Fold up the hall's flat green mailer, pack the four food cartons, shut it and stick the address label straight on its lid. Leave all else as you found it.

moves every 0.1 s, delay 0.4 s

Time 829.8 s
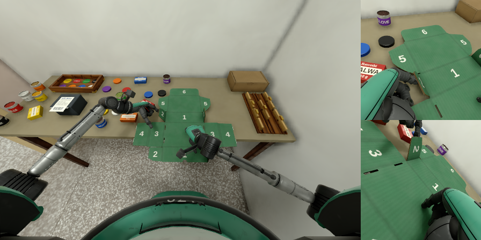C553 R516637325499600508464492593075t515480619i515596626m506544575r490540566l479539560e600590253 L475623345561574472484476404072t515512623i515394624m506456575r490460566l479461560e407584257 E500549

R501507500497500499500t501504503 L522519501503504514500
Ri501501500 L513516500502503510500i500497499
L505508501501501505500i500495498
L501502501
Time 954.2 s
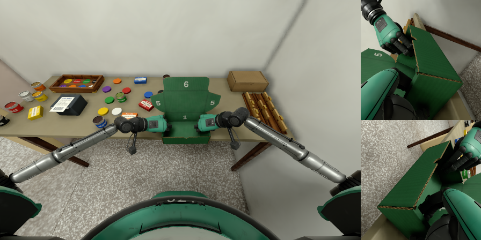C553 R535631337509588547401513496021t515527624i523565624m506562623r490541560l479540555e610579257 L483632335514586550402517497003t515463623i520445623m508444624r490456556l478458551e397576253 E500549

R502501501500500497500t502527490i499490497m499490496l500501500
R502501501500500497500t503528489r500501499
R502502501500500497500t503531488i499487496m500487495l500500499
hold
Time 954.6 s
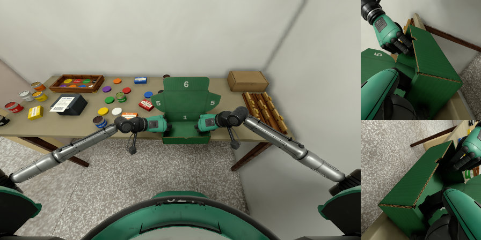C553 R535631337512587547401516496020t515529624i523565624m506562623r490541559l479540554e610579258 L483632335514586550402517497003t515463623i520445623m508444624r490456556l478458551e397576253 E500549

R502501501t502532487i499486496m500486495
Rt502532486i498486496m500485494r500500499l501500500
Rt502532485
Rt502533485i498486496m499486494l500501499
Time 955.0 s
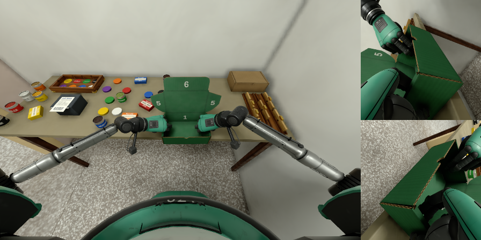C553 R536631337514587548402519496018t516530624i523564624m506562623r490542559l478541553e610579258 L483632335514586550402517497003t515463623i520445623m508444624r490456556l478458551e397576253 E500549

R497500501t503531485m499488495
R497500501499500501500t503532484i499489496m499487494
R498500501499500508500t504533483i499489495m499487493r500501499
R500500501499500515500t504534482i499489495m498486493
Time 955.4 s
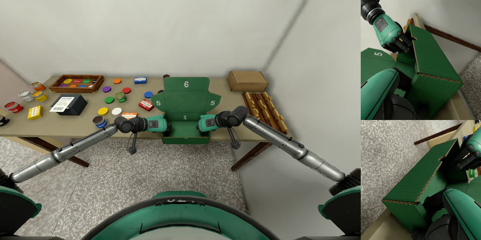C553 R537631337515587548402520496005t515537622i522557623m507555622r490542558l479541553e610579258 L483632335514586550402517497003t514463623i520445623m508444624r490456556l478458551e397576253 E500549

R501499500499500519500t504535481i499489495m498486492
R501499501500500519500
R500499501500500519500t504536480i498488494m496484490r500500499
R500499501499500520500
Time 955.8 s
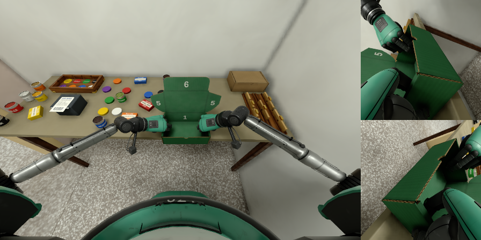C553 R537631337506588547401509496004t515537623i523556623m508555623r490543557l478541552e612578256 L483632335514586550402517497003t514463623i520445623m508444624r490456556l478458551e397576253 E500549

R500499502499500520500t505535480m496482489l500500499
R500499502500500519500
R500499502500501512500m498480488
hold
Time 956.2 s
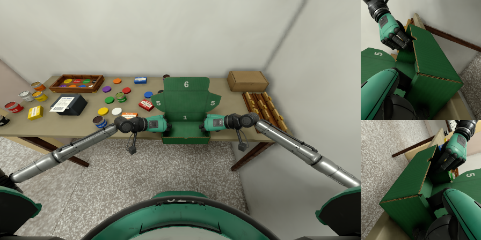C553 R537630337485588546401486496003t514538622i523556623m507556624r490543557l478541552e615577250 L483632335514586550402517497003t514463623i520445623m508444624r490456556l478458551e397576253 E500549

R497499502500500502500t508533482i497487494m497478486
hold
hold
Rt508530484i498488495m498481488
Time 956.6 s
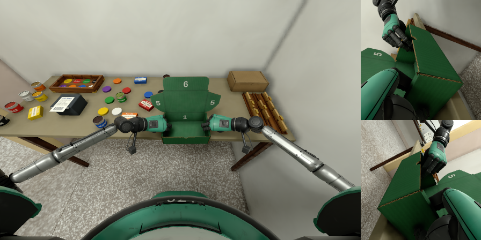C553 R538630337468583545406466496003t513540621i523556623m508558625r490543556l478541551e614580247 L483632335514586550402518497003t515463623i520445623m508444624r490456556l478458551e397576253 E500549

R497502501500500497500t507523490i499492497m499485491
R496505501500500493500t507518493i500495498m498487492
R496506501500500492500t506514496i500496499m497488493
R496508501500500491500t505512497i500498499m498489494
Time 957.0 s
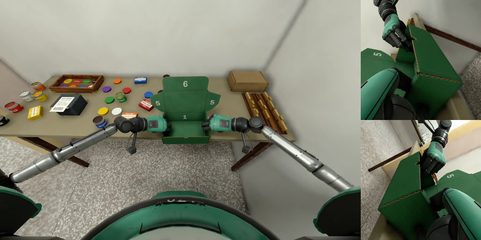C553 R538630337468583545406466496003t512539621i522556623m507558625r490543556l478541551e613580247 L483632335514586550402518497003t515463623i520445623m508444624r490456556l478458551e397576253 E500549

R496511501500500491500t505509497m500490494
R496513500499499492500t503511496i499496498m500493496
R496516500t503510497i499497499m500493497
R496517500t503509497m500494497
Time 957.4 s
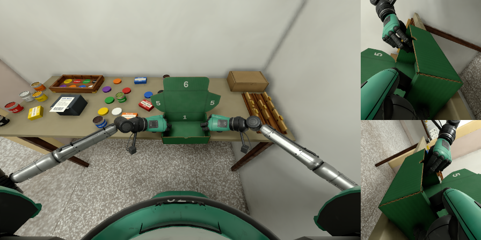C553 R538631338479586547403478496005t514539622i523558624m505559625r490542555l478541551e615578250 L482632336514586550402517497003t514463623i520445623m508444624r490456556l478458551e397577254 E500549

R497518500
Rt503509497
R497518500t503508498i500498499m499495498
R497519500
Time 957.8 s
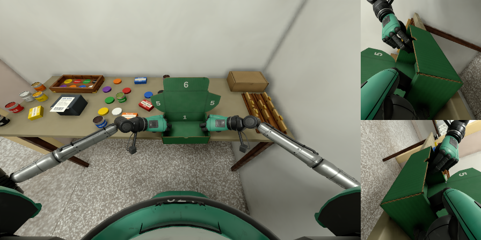C553 R538631338482586548402482496005t513538622i523558624m506559625r490543554l478541551e615577251 L482632336514586550402517497003t514463623i520445623m508444624r490456556l478458551e397577254 E500549

hold
R497519500497500498500m500495498
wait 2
R499512498t503510497m500495498 L500505498t506462479i500513494m497517491r500501499
R500505497t503511496i500497499m500494497 L500500498t505468485i501510496m498513493
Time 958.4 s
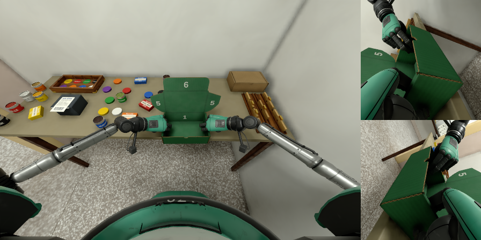C553 R538631338482586548402482496006t514538623i523558624m506559624r490543554l478541551e615578251 L483632336514586550402517497003t514463623i520445623m508444624r490456556l478458551e397577254 E500549

R501499496t503512496i499496499m499493497 L499495498t504473488i501508497m498511494
R502493495 L499491497t503476490i500507497m497510495
R502492496 L500492497t502481493i499505498m497509496
Rt502506499i500497500m500494498 Lt502482493
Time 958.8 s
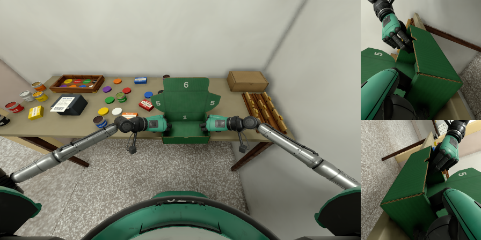C553 R538631337482586548402482496006t513538623i523558624m506559625r490543555l478541551e615577250 L483632335514586549402517497004t514463623i521445623m508444624r490456557l478458551e397576253 E500549

Rt502507498i500496499 L500500500t502483493m499510495
Rt502509497i500495498m500493497 Lt502484494
Rt502506498i499497498m500494497 B501500500
R500500500i499497499 Lt502485495i499505498m499509496 B504501500
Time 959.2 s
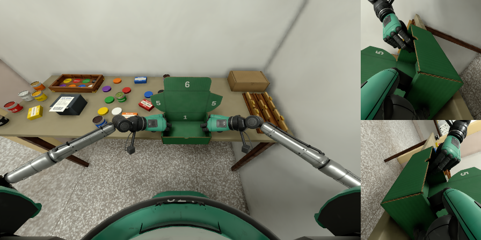C553 R538629335483587546402483496005t514539622i523559624m506559625r490543556l478541551e617575249 L483629334514586549402517497005t515462624i523443624m507442625r490456556l478458551e396575253 E500549

Rt502507497i499496499m500493497 B510502499
Rt502506498i500496499m499494497 B517503499
B524504499
Rt501506498m499494498 B530505499
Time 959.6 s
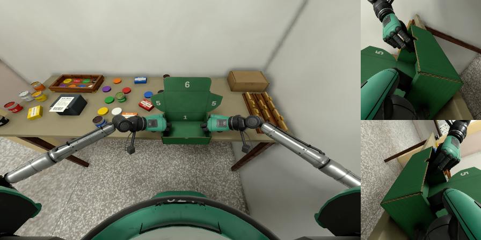C553 R538629335483587546401483496006t514539623i523559624m506559625r490543556l478541551e617575249 L483629334514586549402517498005t515463624i523443624m507442625r490456556l478458551e396575253 E500549

Rt501507498 B535505498
Rt502509497i499496498m500493497 B539505498
Rt502506498i499497499m500494497 B541506498
B542507498
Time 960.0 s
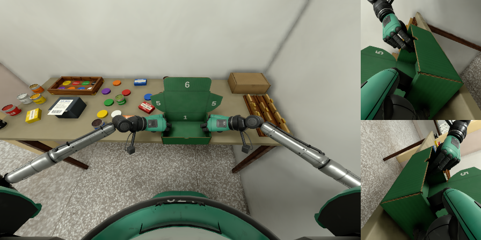C553 R538629335483587546401483496006t514538623i524559624m506559625r490543556l478541551e617575251 L483629334514586549402517498005t515463624i522443624m507442625r490456556l478458551e395575255 E500549

Rt501506498 B542507498
B541506498
B539506498
B535505498
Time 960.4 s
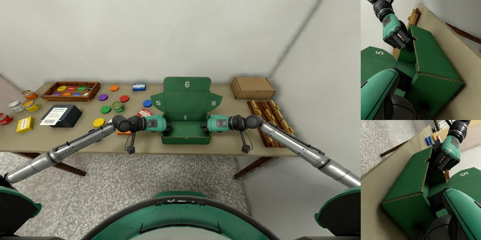C553 R538629335483587546402483496006t514538623i523559624m506559625r490543556l478541551e616575251 L483629334514586549402517497005t515462624i522443624m507442625r490456556l478458551e395575255 E500549

L500499499 B530504498
B524503499
B518503499
Lt502486495 B511502500
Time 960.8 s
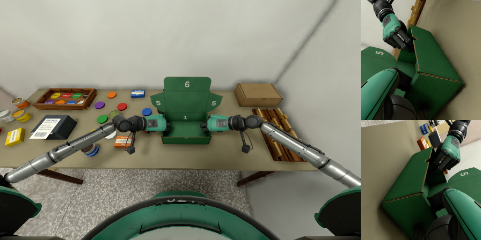C553 R538629335483587546401483496006t514538623i523559624m506559625r490543556l478541551e617575250 L483629334514586549402517497005t515462624i522443624m507442625r490456556l478458551e396575254 E500549

Rt501507498i500496499
Rt501506498
Rt501507498
Rt502509497i499495498m499493497
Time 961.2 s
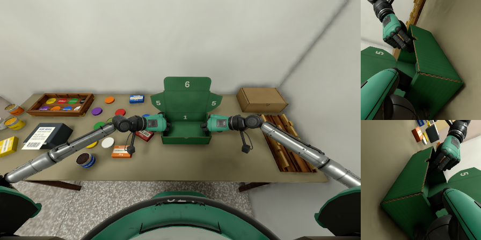C553 R538629335483587546401483496006t514538623i523559624m506559625r490543556l478541551e617575249 L483629334514586549402517497005t515462624i522443624m507442625r490456556l478458551e396575252 E500549

Rt501508497i499496498m499494497
Rt501506498i499497499m500494498
hold
hold
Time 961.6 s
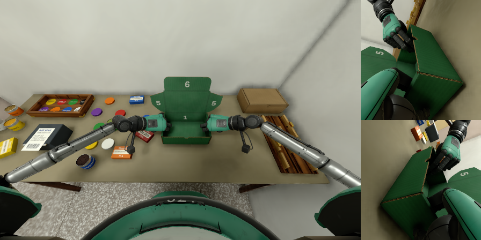C553 R538629335483587546401483496006t514538623i524558625m506559625r490543556l478541551e617575250 L483629334514586549402517498005t515463624i522443624m507442625r490456556l478458551e396575253 E500549

R501499498 L501499498
R503500492 L503500493
R506500484500501500500i499495498 L506500486500501500500
R507499480 L507499482
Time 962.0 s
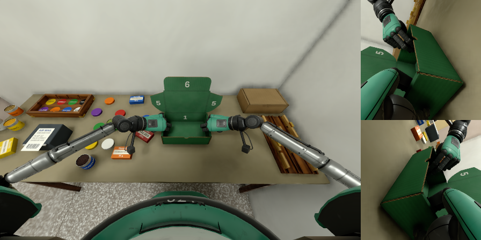C553 R538629335483587546401483496006t514538623i523559624m507559625r490543556l478541551e617575249 L483629334514586549402517497005t515463624i522443624m507442625r490456556l478458551e396575252 E500549

R508499480500501500500 L508499481500501500500
R508499480 L508500482
R507500481500501500500 L507500483500501500500t502492497i500503499m499506497
R506501484 L506501486
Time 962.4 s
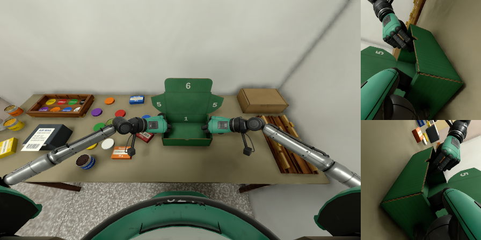C553 R540629331484587546401483497006t514538623i523558624m507559625r490543556l478541551e620572245 L484629330514586549402517498005t515462624i522443624m507442625r490457556l478458551e395575250 E500549

R505502487 L505502488t502490497
R503504492t501508498i500496499m499494497 L503504493t502490497
R502505497t501507498 L501506497t502491497
R501504499 L500505500t502489496i499504498m500507496
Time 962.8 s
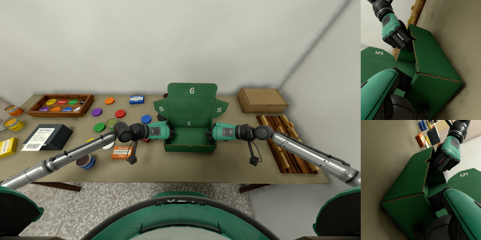C553 R543629323484587546401483498006t514538623i523558624m507559625r490543556l478541551e625566240 L488629322515586548401517500006t515463624i523443624m507442625r490457556l478458551e394576248 E500549

Lt502488496i499505498m499508496
Lt502486495i499506498
Lm499508496
Rt501505498i499497499m500495498 Lt502489496i499505498m500507497
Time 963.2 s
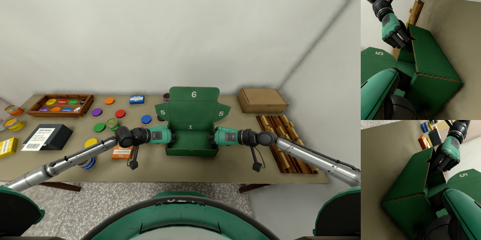C553 R545631320484587546401483498006t514538623i524558624m506559625r490543556l478541551e626565239 L489631320515586548401517500006t515463624i523443624m507442625r490457556l478458551e395577247 E500549

Rt500502500i500499500m500498500 Lt501496499i500501499m500502499
Rt500499500i500501500m500501500 Lt500501500i500499500m500499500
Rt500499500i500501500m500501500 Lt500501500i500499500m500499500
Rt500498500i500502500m500502500 Lt500502500i500498500m500498500
Rt500497500i500502500m500502500 Lt500502500i500497500m500498500
Rt500493500i500506500m500507499r500499501l500499501 Lt500507500i500494500m500494500r500501501l500501501
Rt501487501i500512500m500511499r500499502 Lt500512500i501487501m500489500r500500504l500500503
Rt501486501i500512501m500511500r500498506l501498505 Lt500514500i501487501m499488500r500501506l500501504
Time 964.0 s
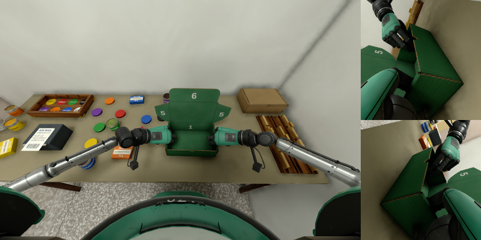C553 R545631320484587546401483498009t513537623i524560625m507561626r490543556l478541551e626565239 L489631320515586548401517500009t515465624i522441624m507440625r490457556l478458551e395577247 E500549

Rt501490501r500499504l501499504 Lr500504508l501502505
Rr500498504 Li500497500r500503509l501501503
Rt501498500r500498504l501500502 L500501500500501500500r500502508
Lr500500507l500500502
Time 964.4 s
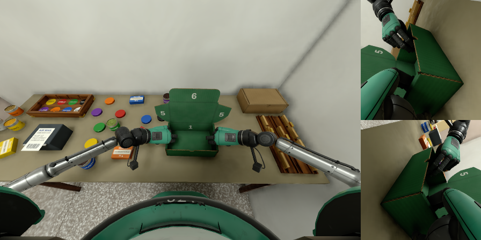C553 R545631320484587546401483498027t514527624i524569625m507569625r490542557l477540552e626565239 L489631320515586548401517500027t515473624i523432625m507432625r490457558l477458553e395577247 E500549

Rr500500503l500500502 Lr500499506
Rr500501503l500500502
Ll501501502
R500499501500501501500r500501503l500500502 L502500500499500500500l501501501
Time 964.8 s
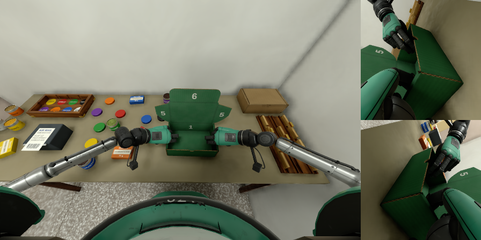C553 R545631320484587546401483498039t515520624i524574626m507574625r490539563l479539557e626565239 L489631320516586549402518500040t515481624i523426625m506426625r490461567l478460557e394576247 E500549

R499488501500501503500r500501503 L500490500499500497500
R499476502500500506500 L498478499499500494500
R499470502500500508500r499500500l501500500 L496471499499499493500r500500499
R499470500500500508500r500500499 L496470498499499492500r500501497
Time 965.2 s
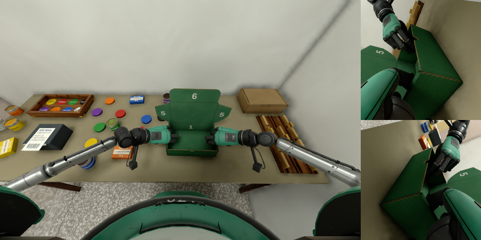C553 R545631320484587547402483499039t515520624i524574626m507574625r490540566l478539559e626565239 L489631320516586549402518500040t515481624i523426625m506426625r490461570l479461560e394576247 E500549

R499470500500500508500 L497470498499500492500r500501497
R499472501500500508500r500500499 L496472499500500493500r500500498
R499483501 L498483500500500495500r500500498
hold
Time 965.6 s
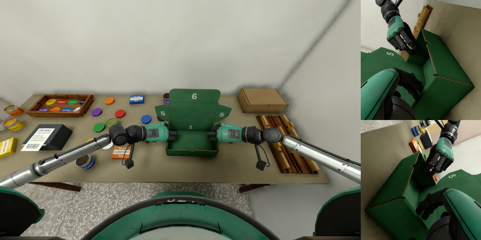C553 R544619320476585546404473499039t515520624i524574626m507574625r490540567l479539559e628559238 L488620319524585548404528499040t515481624i523426625m506426625r490460570l479461559e390570245 E500549

R500499501 Lr500500498
hold
Lr500499499
hold
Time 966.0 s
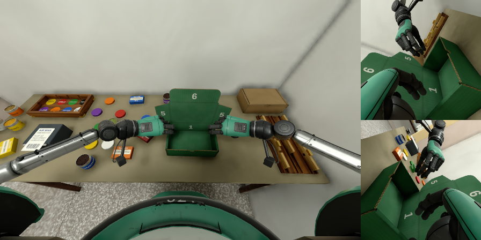C553 R543612320470583546406466499039t515520624i524574626m507574625r490540567l479539559e630556237 L487612319530583547406534499040t515481624i523426625m506426625r490461568l479461559e387566245 E500549

R500499499 L500499499
R500499498
L500499499
hold
hold
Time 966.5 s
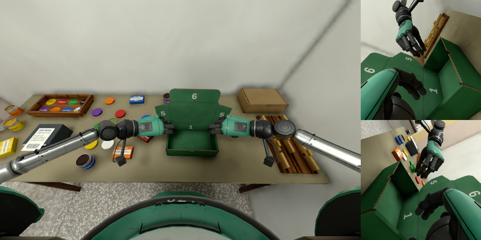C553 R543611320470583546406466499039t515520624i524574626m507574625r490540567l479539559e630556237 L487612319530583547406534499040t515481624i523426625m506426625r490460566l479461559e387566245 E500549

hold
Lt500501501i500498501
Lt500507502i500490502m500495501r500501505l500500501
Lt500518502i499481502m500484502r499498525l501502514
Lt500526499i498474499m499475501r496473550l499490538
Lt501523497m498475499r496442548l495459546
Li499488497m498483498r498442528l491439529
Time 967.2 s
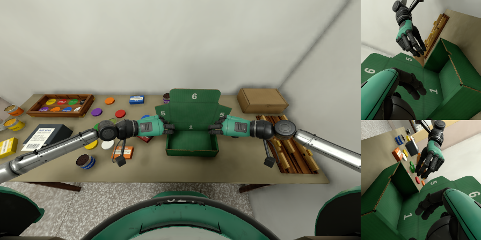C553 R543611320470583546406466499039t515520624i524574626m507574625r490540567l479539559e630556236 L487612319530583547406534499042t515482625i523425626m506426625r490460567l479461559e387566244 E500549

Lt500506498r501465507l494447505
Lr501484498l498474494
Lr500491498l500489495
Rt500498500i500502500m500501500
